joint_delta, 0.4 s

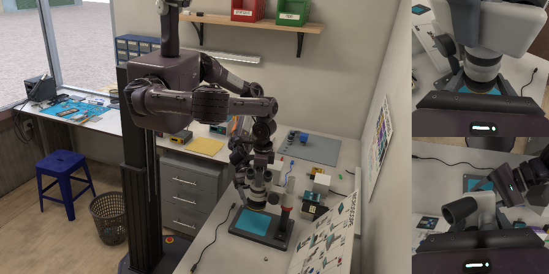R joints 104 22 -111 102 -72 8 158, 456 -59 224, 2 0 -100, -19 98 0, 62. L joints 57 37 -116 104 27 -22 -122, 453 -57 120, 59 -70 -40, -77 -64 -1, 75. Torso joints 828. Base. Camera 649 -1051 904, -34 82 -46, 92 40 3

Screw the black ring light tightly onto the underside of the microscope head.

R500502501501500504498490 L499500500500501499500512 B500500500
